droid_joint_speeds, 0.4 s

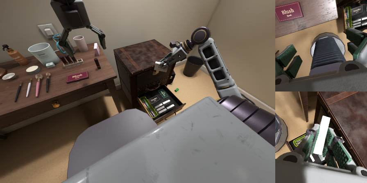R joints -10 53 36 122 86 -95 -30, 465 -436 780, 42 42 -80, 71 -71 1, 18. L joints 122 17 -95 85 120 -97 69, 506 -34 958, 0 0 -100, 0 -100 0, 112. Torso joints 73. Camera 90 -38 1150, 54 -29 -79, -48 -88 0

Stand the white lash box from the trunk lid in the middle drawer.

[-0.31, -0.29, 0.00, -0.16, -0.01, -0.04, -0.91, 0.91, 0.00, 0.00, 0.00, 0.00, 0.00, 0.00, 0.00, 0.00, 0.000]
